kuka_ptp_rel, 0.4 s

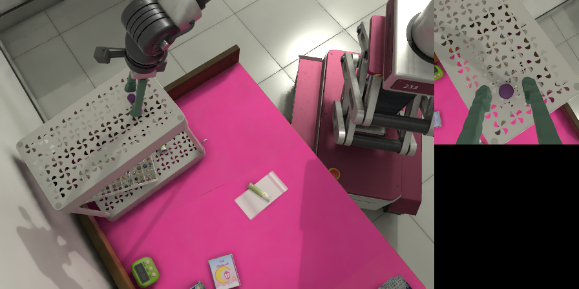R joints 85 67 55 52 122 -64 -157, 347 -705 847, 9 -29 -95, -90 -43 5, 46. Torso joints 85. Camera 710 -444 1632, -34 -6 -94, -18 98 0

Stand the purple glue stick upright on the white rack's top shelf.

PTP_REL {A1 1.30, A2 -3.67, A3 1.44, A4 2.04, A5 1.21, A6 -2.33, A7 0.30}
